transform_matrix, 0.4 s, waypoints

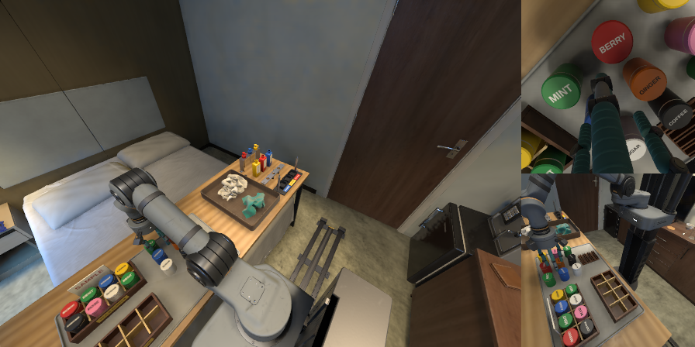R 643 58 110, -1 0 -100, -1 -100 0, 68. Base. Camera -9 102 910, 46 -61 -65, -79 -61 0
matrix: 1.000 -0.013 -0.010 0.643 -0.013 -1.000 -0.003 0.058 -0.010 0.003 -1.000 0.110; gripper: 0.068
base: 0.000 0.000 0.000

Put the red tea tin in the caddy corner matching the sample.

matrix: 1.000 -0.014 -0.002 0.696 -0.014 -1.000 -0.004 0.000 -0.002 0.004 -1.000 0.108
